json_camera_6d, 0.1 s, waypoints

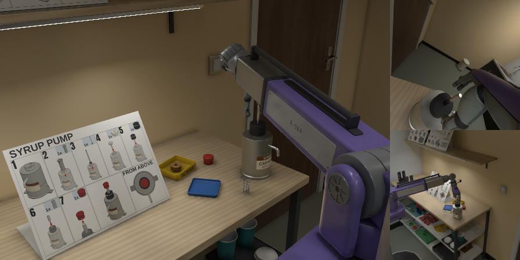R 217 -64 1317, 1 92 39, 92 -16 35, 66, tips 15 7 122, 24 88 123, 6 88 123, -9 31 76, -18 32 68. Base. Camera 697, -1 -92 -39
{"arm": {"position": [0.217, -0.064, 1.317], "rotation": [-0.386, -0.352, 0.853, 0.922, -0.162, 0.351], "gripper": 0.066, "thumb": [0.015, 0.007, 0.122], "index": [0.024, 0.088, 0.123], "middle": [0.006, 0.088, 0.123], "ring": [-0.009, 0.031, 0.076], "little": [-0.018, 0.032, 0.068]}, "base": [0.000, 0.000, 0.000]}

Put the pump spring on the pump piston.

{"arm": {"position": [0.217, -0.097, 1.301], "rotation": [-0.584, -0.312, 0.749, 0.812, -0.242, 0.532], "gripper": 0.066, "thumb": [0.015, 0.007, 0.122], "index": [0.024, 0.087, 0.123], "middle": [0.006, 0.088, 0.122], "ring": [-0.009, 0.032, 0.077], "little": [-0.017, 0.032, 0.070]}, "base": [0.000, 0.000, 0.000]}
